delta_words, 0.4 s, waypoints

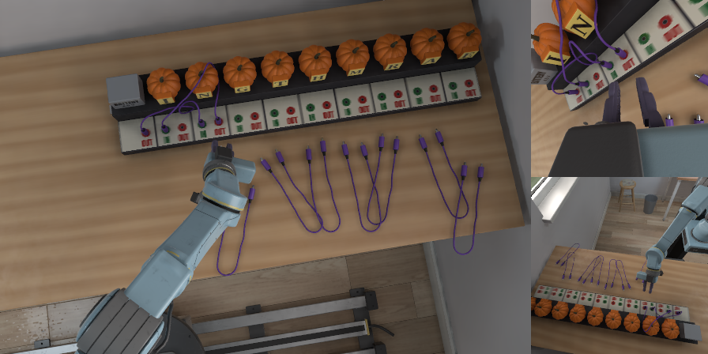R -105 1097 240, -12 67 74, 93 34 -16, 22. Base. Camera 1200, 0 99 15, 100 0 0

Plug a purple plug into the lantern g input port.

R right 12 up 5 near 32 tipnear 7 cw 32 tipleft 26 B500500500
